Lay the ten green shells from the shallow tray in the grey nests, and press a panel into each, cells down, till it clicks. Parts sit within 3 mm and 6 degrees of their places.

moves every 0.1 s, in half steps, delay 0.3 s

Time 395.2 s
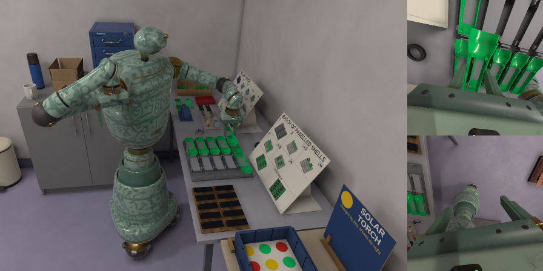C531 R422649516501600500417501445110e363632495 L548699583499600500402499482041e541656658

L507538408
L505548446498498496500
L506544478
L507530495
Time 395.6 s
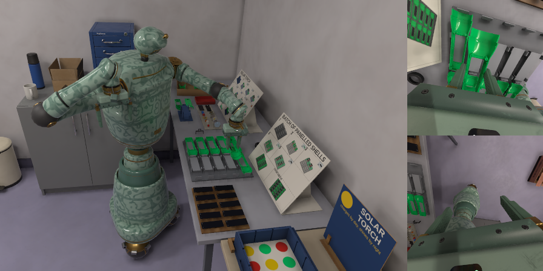C531 R422649515501600500417501445110e363632495 L549701555499600501402499481041e532653627

L505518502
L503508501
hold
hold
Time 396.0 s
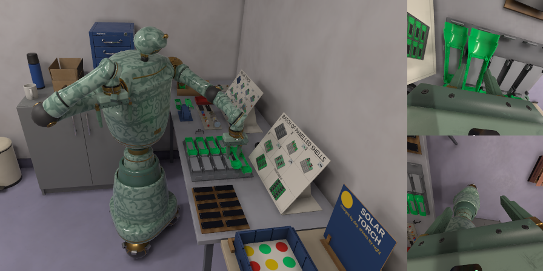C531 R422649515501600500417501445110e363632495 L550709550500600500402500480041e525654618

hold
L497510503499500503500
L494520502498500505500
L496522502
L498520501
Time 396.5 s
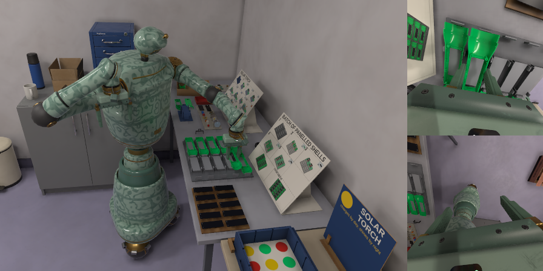C531 R422649515501600500417501445110e363632495 L550710550500600500402500480041e525655618

L498522501
L500522500
L500516500
L501510502
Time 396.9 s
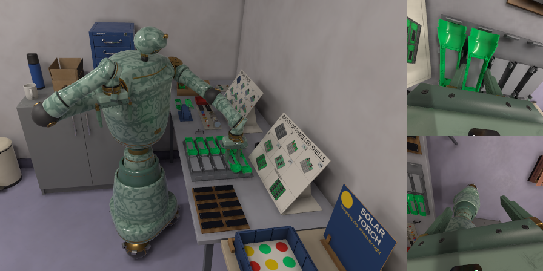C531 R422649515501600500417501445110e363632495 L549715551498600499402498480041e525657619

hold
L500502500
hold
hold
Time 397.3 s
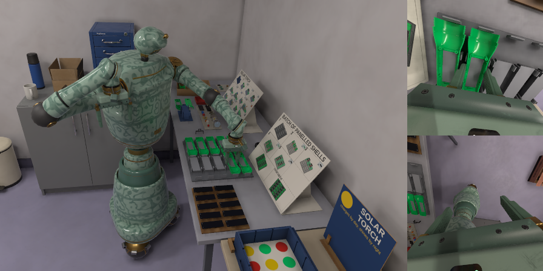C531 R422649515501600500417501445110e363632495 L550718551498600499402498480041e524659618

hold
L499498503500500500510
L499498503500500500508
hold
